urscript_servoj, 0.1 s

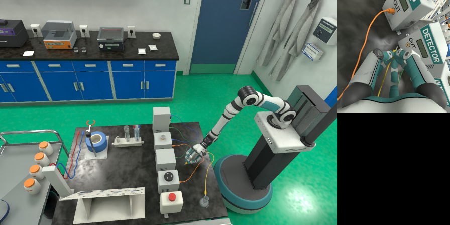R joints 0 59 108 -37 -47 109, 698 115 65, 73 44 -53, 43 -89 -15, 8, tips 0 -11 146, 10 -3 145, 8 10 145, -5 11 146, -11 -5 146. Torso joints 727. Base. Camera 1031 849 1330, -14 -69 -71, -99 12 8
servoj([-0.0074, 1.0278, 1.8789, -0.6392, -0.8209, 1.9064])
rq_move(242)
set_thumb([0.000, -0.011, 0.146])
set_index([0.010, -0.003, 0.145])
set_middle([0.008, 0.010, 0.145])
set_ring([-0.005, 0.011, 0.146])
set_little([-0.011, -0.005, 0.146])
set_torso([0.727])
set_base([0.000, 0.000, 0.0000])

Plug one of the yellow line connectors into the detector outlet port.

servoj([-0.1177, 1.0018, 1.9132, -0.2501, -0.7640, 1.8343])
rq_move(255)
set_thumb([0.000, -0.008, 0.144])
set_index([0.006, -0.002, 0.143])
set_middle([0.005, 0.007, 0.143])
set_ring([-0.005, 0.006, 0.144])
set_little([-0.007, -0.002, 0.143])
set_base([0.000, 0.000, -0.0001])
